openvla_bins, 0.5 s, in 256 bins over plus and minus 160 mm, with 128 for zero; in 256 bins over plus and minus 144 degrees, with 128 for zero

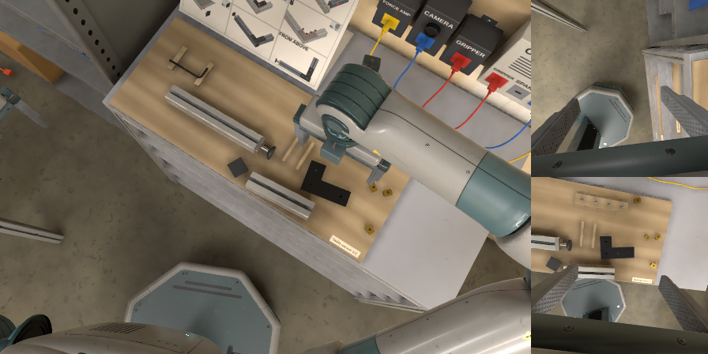R 129 -35 778, 9 22 97, 84 50 -19, 128. L -489 -54 859, -1 24 97, 56 -80 21, 128. Base. Camera 1867, 1 -24 -97

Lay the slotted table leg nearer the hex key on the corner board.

85 80 160 132 134 149 255 128 128 128 128 128 128 255 128 128 128
